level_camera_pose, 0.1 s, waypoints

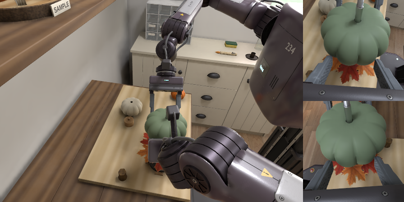R 65 433 441, 0 72 -69, -100 1 1, 74. L 65 430 313, 0 72 70, 100 0 1, 75. Camera 649, 3 66 75, 100 -5 0
R516608360500572431400501501074 L516608328500572570600500501075

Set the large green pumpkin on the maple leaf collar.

R517625358500571429400500500073 L517625330500571571600500500073
